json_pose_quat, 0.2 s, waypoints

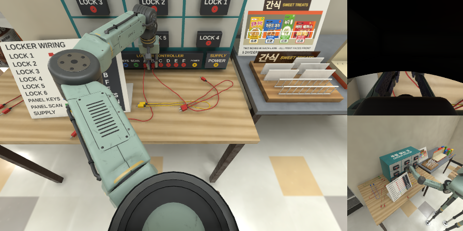R 917 106 79, 24 1 -97, 3 -100 0, 24. Base. Head 0 53. Camera 230 0 566, 60 0 -80, 0 -100 0
{"arm": {"position": [0.917, 0.106, 0.079], "rotation": [0.002, -0.993, -0.014, -0.120], "gripper": 0.024}, "base": [0.000, 0.000, 0.000], "head": [-0.001, 0.929]}

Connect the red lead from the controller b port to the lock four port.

{"arm": {"position": [0.909, 0.098, 0.098], "rotation": [-0.001, -0.992, -0.023, -0.120]}}
